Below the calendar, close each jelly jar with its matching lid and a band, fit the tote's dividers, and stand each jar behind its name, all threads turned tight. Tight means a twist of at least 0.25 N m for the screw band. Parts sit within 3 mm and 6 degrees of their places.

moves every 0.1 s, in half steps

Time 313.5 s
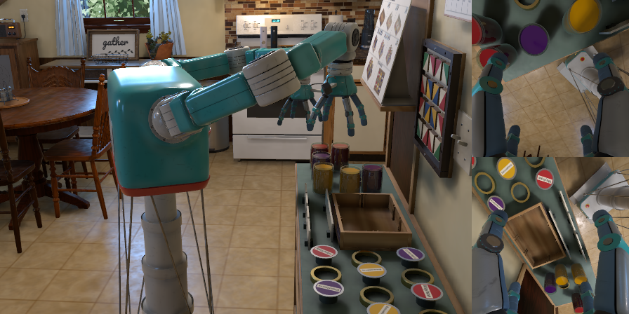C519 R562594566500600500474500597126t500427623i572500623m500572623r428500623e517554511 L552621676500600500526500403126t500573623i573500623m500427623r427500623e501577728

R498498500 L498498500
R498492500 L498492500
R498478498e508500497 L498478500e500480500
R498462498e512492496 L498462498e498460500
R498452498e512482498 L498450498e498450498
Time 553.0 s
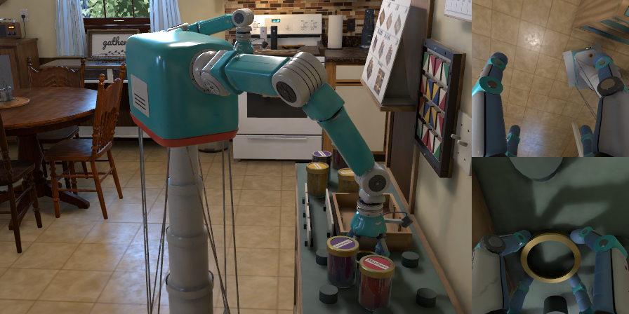C519 R577672535500600500418500443067t500460623i541500623m500540623r460500623e534560537 L508597780501600500583499444126t500573623i573500623m500427623r427500623e443563808

hold
hold
R502482502500496500500
R504462504500490500500
R508440510500480500500
R512426518500470500500
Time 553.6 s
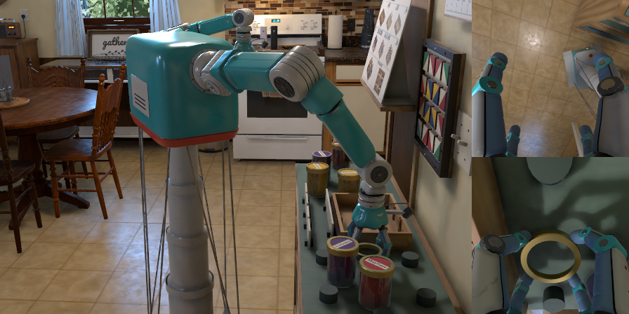C519 R578665536500600500422500437067t500460623i541500623m500540623r460500623e532555536 L508597780501600500583499444126t500573623i573500623m500427623r427500623e443563808

R516410528500458500500
R518398542500448500500
R518398558500436500500
R516406574500426500500
R510430588500420500500
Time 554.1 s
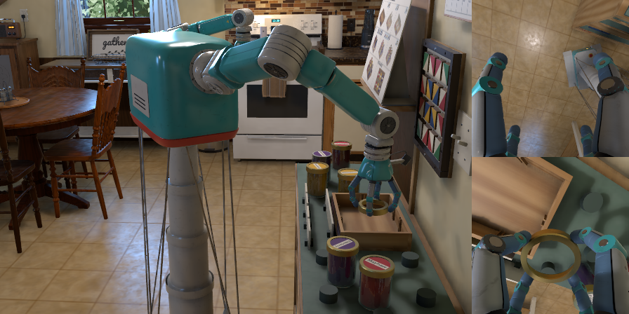C519 R583639550500600500466500406067t500460623i541500623m500540623r460500623e525544535 L508597780501600500583499444126t500573623i573500623m500427623r427500623e443563808

R504454600500418500500
R500482610500418500500
R496504616502420500500
R492514620502420500500
R490516618500422500500
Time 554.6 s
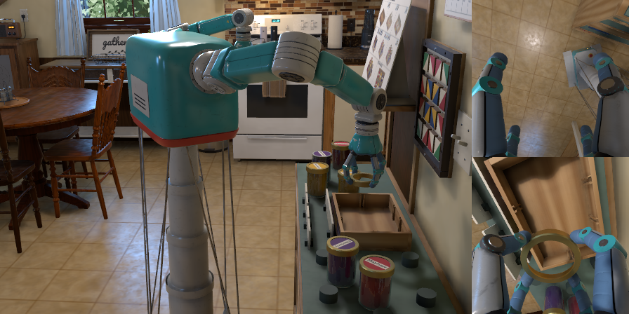C519 R583636580500600500542500409067t500460623i541500623m500540623r460500623e534549539 L508597780501600500583499444126t500573623i573500623m500427623r427500623e443563808

R490516620500422500500e564536538
R490512622502422500500e570536552
R490508620502422500500
R490506618500422500500
R490502620500422500500
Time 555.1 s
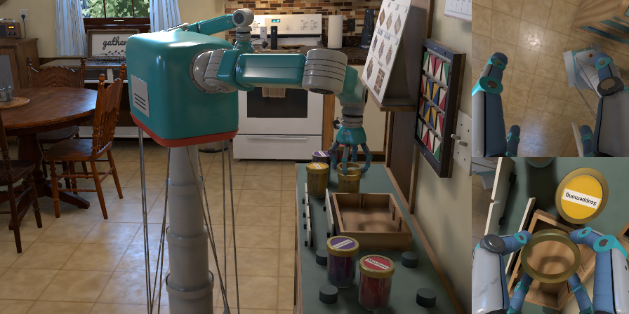C519 R580640613500600500592500462067t500460623i541500623m500540623r460500623e552559552 L508597780501600500583499444126t500573623i573500623m500427623r427500623e443563808

R490498622500422500500
R490494622502422498500
R490492620502422498500e550516598
R492492618500422500500e544512606
R494492618500422500500
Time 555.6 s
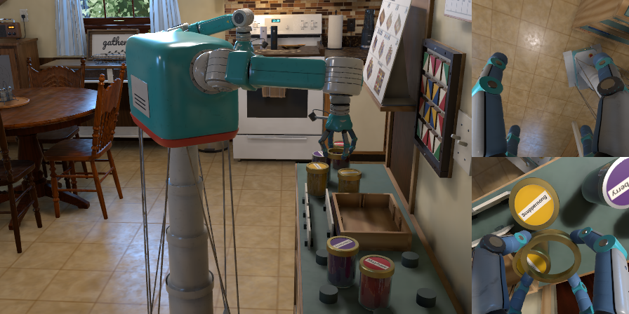C519 R578639647500600500594500535067t500460623i541500623m500540623r460500623e566566578 L508597780501600500583499444126t500573623i573500623m500427623r427500623e443563808

R496494614502424500500
R498494608502430500500
R500494590500440500500
R500496572500452498500
R500496550502466498500
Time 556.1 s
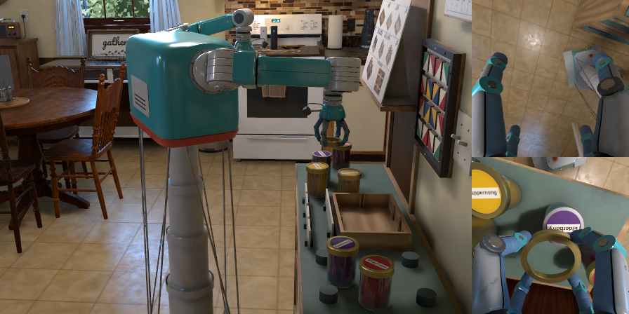C519 R578638674500600499557500582067t500460623i541500623m500540623r460500623e570569604 L508597780501600500583499444126t500573623i573500623m500427623r427500623e443563808

R500498532502478500500
R500496516500488500500
R500496504
hold
hold
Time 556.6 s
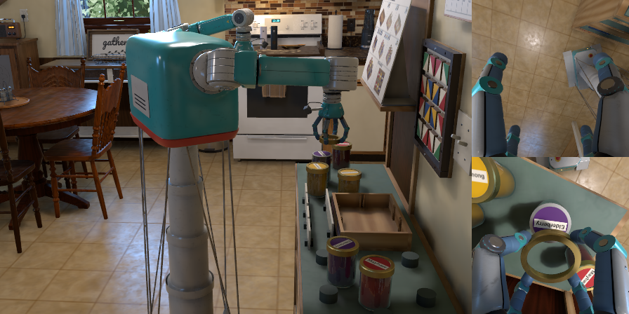C519 R578638679500600500547500588067t500460623i541500623m500540623r460500623e570570608 L508597780501600500583499444126t500573623i573500623m500427623r427500623e443563808

hold
hold
hold
hold
R488504494
R478510492
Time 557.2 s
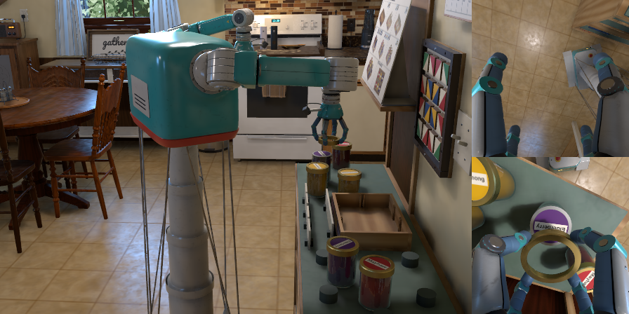C519 R577639678500600500547500588067t500460623i541500623m500540623r460500623e570570608 L508597780501600500583499444126t500573623i573500623m500427623r427500623e443563808

R474516490
R474522490
R478526492
R484524496
R490520498
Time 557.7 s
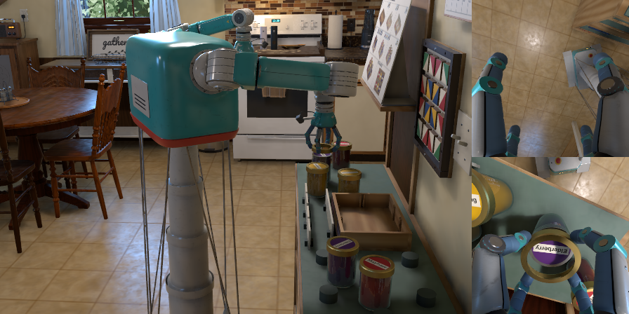C519 R572646676500600500548500588067t500460623i541500623m500540623r460500623e570573606 L508597780501600500583499444126t500573623i573500623m500427623r427500623e443563808

R496516498
hold
R498500500
hold
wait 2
R500500500
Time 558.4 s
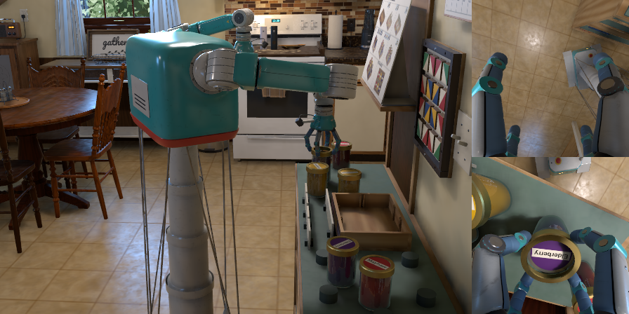C519 R572648676500600500547500588067t500460623i541500623m500540623r460500623e570575606 L508597780501600500583499444126t500573623i573500623m500427623r427500623e443563808

R500506502
R498512500
R498514500500506500500
R500510500500540500500
R500510500500574500500
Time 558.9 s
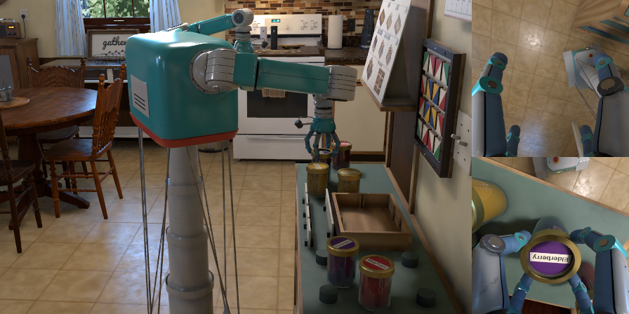C519 R572650677500600500558500582067t500460623i541500623m500540623r461500623e569576607 L507597780501600500583499444126t500573623i573500623m500427623r427500623e443563808

R500508500500590500500
R500506498500596500500
R500504498500596500500
R500504500500596500500
R500504500500596500500
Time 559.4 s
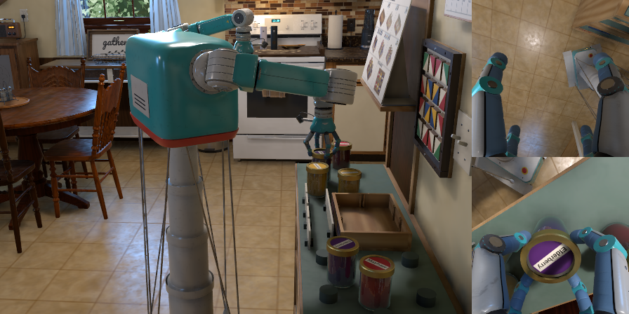C519 R571650677500600499600500509067t500460623i541500623m500540623r460500623e569579607 L507597780501600500583499444126t500573623i573500623m500427623r427500623e443563808

R500504498500596500500
R500504500500596500500
R500504500500596500500
R500504498500596500500
R500504498500594500500
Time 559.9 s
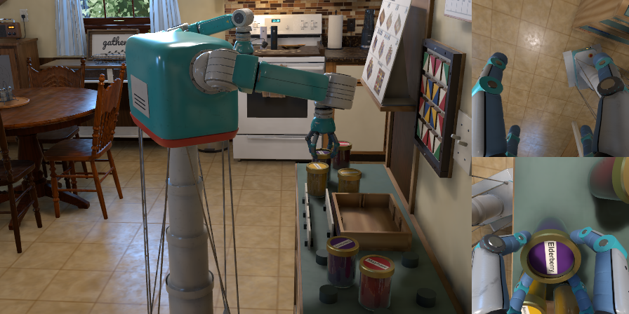C519 R571650677500600500570500428067t500460623i541500623m500540623r461500623e568582606 L507597780501600500583499444126t500573623i573500623m500427623r427500623e443563808

R500504500500594500500
R500504500500596500500
R500504498498596500500
R500506498498596500500
R500506498498596498500
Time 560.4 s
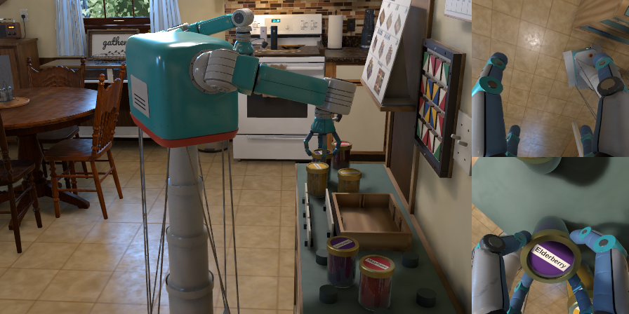C519 R571650677500600500489500401067t500460623i541500623m500540623r460500623e568585606 L508597780501600500583499444126t500573623i573500623m500427623r427500623e443563808

R500504498500596500500
R500504498500596500500
R500504498498596500500
R500504498498596500500
R500506498498596500500
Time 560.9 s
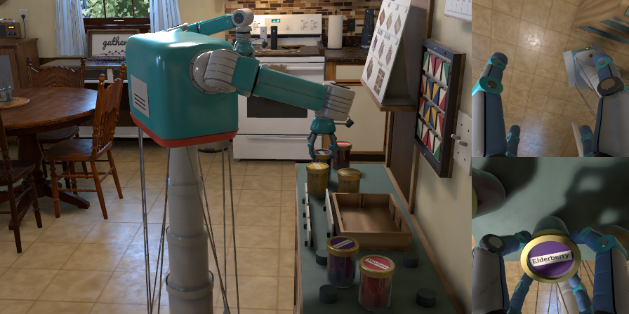C519 R572651677500600500416500446067t500460623i541500623m500540623r460500623e567589605 L508597780501600500583499444126t500573623i573500623m500427623r427500623e443563808

R500506498498596500500
R500504496498594500500
R500504496500594500500
R500504496500596500500
R500506496498596502500
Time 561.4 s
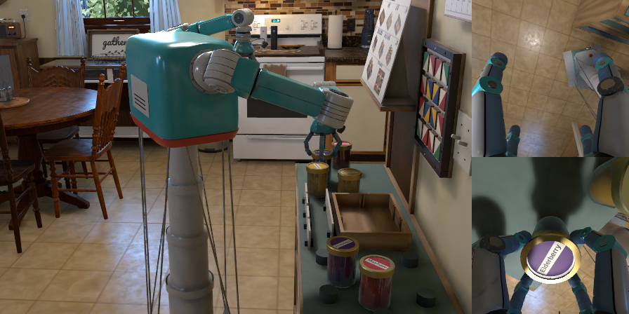C519 R572651677501600501405500531067t500460623i541500623m500540623r460500623e565593605 L508597780501600500583499444126t500573623i573500623m500427623r427500623e443563808

R500506498498596502500
R500504496498596500500
R500504496500596500500
R500504496500584502500
R498504498500548502500
